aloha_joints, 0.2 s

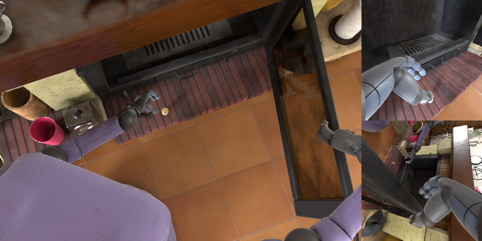R joints 94 62 -62 38 128 -85 -138, 647 -556 606, 69 9 -72, -13 99 1, 54, tips 17 5 105, 26 75 106, 7 75 106. L joints 39 -3 -38 52 -19 -32 96, 624 19 210, 21 -53 -82, -87 -48 8, 41, tips 17 -12 105, 26 -69 107, 7 -69 107. Torso joints 149. Camera 299 -204 1615, 21 7 -98, 36 -93 1
[0.675, -0.058, -0.669, 0.906, -0.334, -0.565, 1.667, 0.50, 0.017, -0.012, 0.105, 0.026, -0.069, 0.107, 0.007, -0.069, 0.107, 1.640, 1.079, -1.086, 0.671, 2.231, -1.486, -2.409, 0.66, 0.017, 0.005, 0.105, 0.026, 0.075, 0.106, 0.007, 0.075, 0.106, 0.149]

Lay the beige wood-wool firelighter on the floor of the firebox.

[0.675, -0.058, -0.669, 0.906, -0.334, -0.566, 1.667, 0.50, 0.017, -0.012, 0.105, 0.026, -0.068, 0.107, 0.007, -0.069, 0.106, 1.704, 1.074, -1.078, 0.664, 2.193, -1.526, -2.365, 0.66, 0.017, 0.005, 0.105, 0.026, 0.076, 0.106, 0.007, 0.075, 0.106, 0.149]
